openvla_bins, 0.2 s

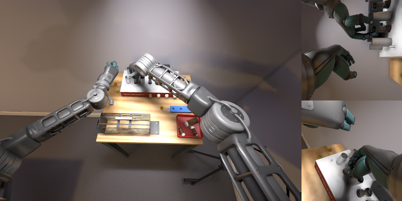R -91 -135 720, -4 47 88, -47 -79 40, 12, tips 16 33 124, 25 62 126, 5 58 125, -11 43 55. L -229 -175 665, -41 -53 75, -69 71 13, 27, tips 14 -26 124, 23 -68 125, 7 -68 125, -10 -40 66. Head 1 59. Camera 649, 0 -51 -86

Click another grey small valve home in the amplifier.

128 128 128 128 128 128 48 128 122 129 129 133 129 128 133 129 128 128 128 128 128 128 128 128 128 71 128 128 128 128 128 128 128 128 128 128 128 128 128 128
